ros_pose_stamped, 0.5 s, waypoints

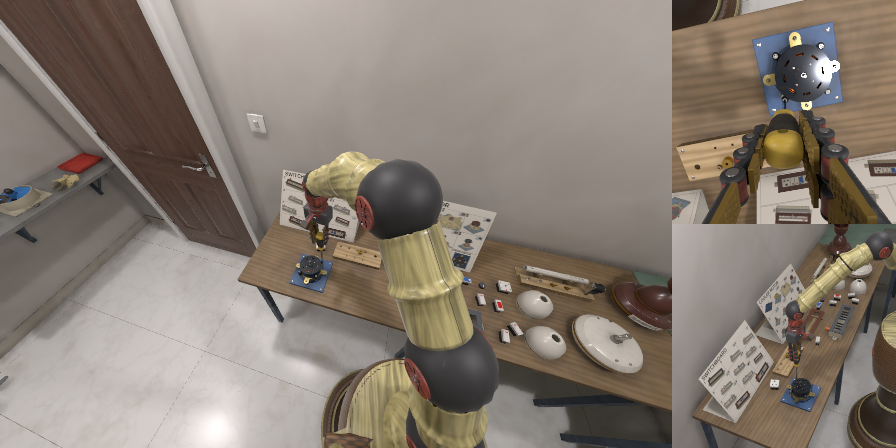R 577 298 238, -1 0 -100, 37 93 0, 31. Base. Camera 56 201 958, 64 4 -77, 7 -100 0
pose: {position: {x: 0.5770, y: 0.2978, z: 0.2383}, orientation: {x: -0.189, y: -0.982, z: -0.001, w: 0.006}}
gripper: {position: 0.0307}
base: {forward: 0.0000, left: 0.0000, turn_left: 0.000}

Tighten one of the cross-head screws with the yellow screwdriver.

pose: {position: {x: 0.5799, y: 0.2967, z: 0.2393}, orientation: {x: 0.371, y: -0.929, z: 0.000, w: 0.005}}
gripper: {position: 0.0215}
base: {forward: 0.0002, left: -0.0005, turn_left: 0.001}
